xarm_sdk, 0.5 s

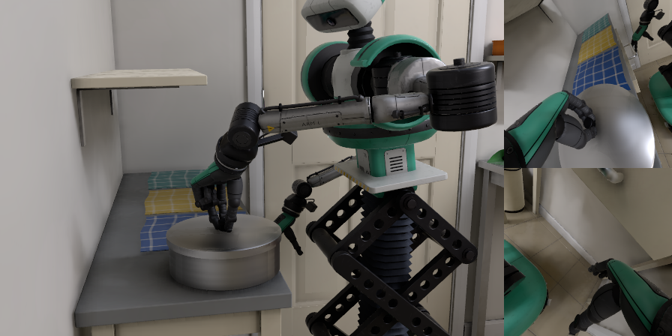R 193 -256 604, -16 -4 -99, 97 17 -17, 96, tips 15 -12 123, 21 106 124, 4 106 125, -13 107 122, -28 104 102. L 421 306 909, 0 -1 -100, -41 91 -1, 9, tips 16 -34 124, 24 -58 125, 7 -58 125, -10 -43 56, -22 -41 51. Base. Camera 506 1237 1211, -14 -97 -21, -99 15 -2
right.set_servo_cartesian([192.7, -256.0, 603.9, -170.3, 0.5, 100.0])
right.set_gripper_position(850)
right.move_thumb(15.0, -12.1, 123.1)
right.move_index(21.1, 105.7, 124.2)
right.move_middle(4.0, 106.3, 125.3)
right.move_ring(-12.5, 106.7, 121.6)
right.move_little(-28.1, 104.4, 102.2)
left.set_servo_cartesian([421.3, 306.2, 909.4, -179.6, -0.1, -155.6])
left.set_gripper_position(82)
left.move_thumb(15.8, -33.8, 123.7)
left.move_index(23.6, -57.6, 125.2)
left.move_middle(6.6, -58.3, 125.0)
left.move_ring(-10.0, -42.9, 55.6)
left.move_little(-21.8, -41.3, 50.8)
base.move(0.0, 0.0, 0.0)

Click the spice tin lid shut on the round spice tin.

right.set_servo_cartesian([192.6, -256.1, 603.6, -170.3, 0.5, 100.0])
right.move_thumb(14.9, -12.0, 123.1)
left.set_servo_cartesian([428.9, 314.2, 910.1, -179.6, 0.0, -155.6])
left.set_gripper_position(0)
left.move_thumb(17.9, -56.8, 114.7)
left.move_index(21.5, -46.1, 120.9)
left.move_middle(5.3, -48.2, 119.6)
left.move_ring(-10.2, -42.7, 55.6)
left.move_little(-21.4, -41.3, 50.9)
base.move(0.0, 0.2, 0.0)
